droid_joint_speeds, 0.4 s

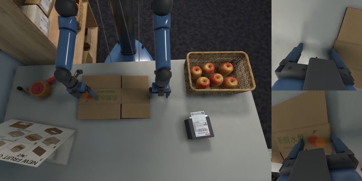R joints 6 15 63 11 -67 -8, 555 -227 49, 21 16 -97, -1 -99 -17, 94. L joints 1 18 53 0 -59 -1, 559 224 16, 21 0 -98, 0 -100 0, 93. Torso joints 824. Base. Camera 791 99 879, -30 -2 -95, 3 100 -3

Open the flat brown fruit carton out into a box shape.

[-0.05, -0.12, 0.55, -0.03, -0.41, 0.14, 0.00, -0.04, -0.05, 0.07, -0.01, -0.02, 0.05, 0.00, 0.000, 0.000, 0.000, 0.000]
